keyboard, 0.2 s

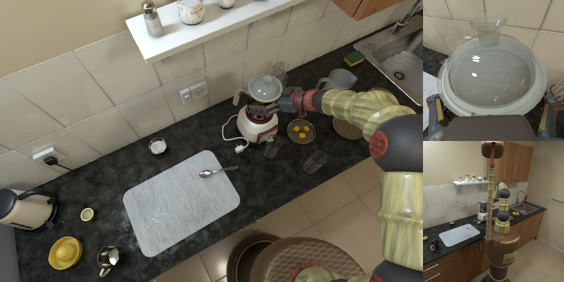R 162 813 573, -68 57 46, 57 1 82, 119. Base. Camera 1062, -5 90 42, 100 5 0

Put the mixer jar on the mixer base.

> d3 f4 x10
